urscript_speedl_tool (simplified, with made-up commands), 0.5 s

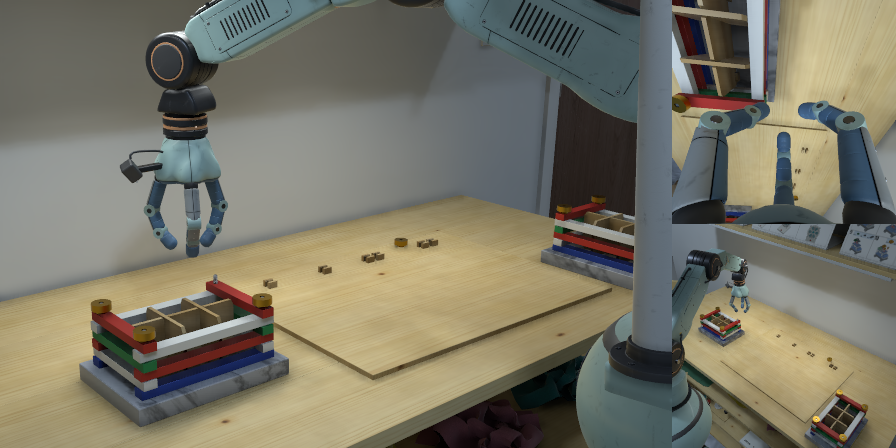R -200 365 1148, 0 100 0, -28 0 96, 39, tips 0 -27 147, 23 14 146, -24 13 146. Base. Camera 514, 0 28 96, 100 -1 0

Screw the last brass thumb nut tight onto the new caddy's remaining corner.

speedl(in_tool([-0.208, 0.160, 0.002, 0.00, 0.01, -1.23]), a=5)
rq_move(186)
set_thumb([0.000, 0.000, 0.000])
set_index([0.000, 0.000, 0.000])
set_middle([0.000, 0.000, 0.000])
set_base([0.000, 0.000, 0.000])
